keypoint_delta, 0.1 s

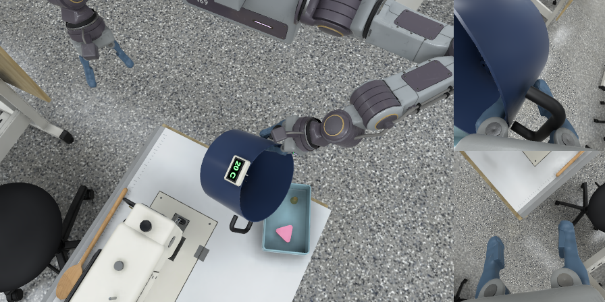R -251 647 423, 19 92 -35, -82 -5 -58, 72. L 82 722 296, -71 69 16, 10 -13 99, 9. Camera 918, -1 94 35, 100 1 0

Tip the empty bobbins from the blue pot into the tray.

R500500500500500499500500499 L528525483468458499470462508
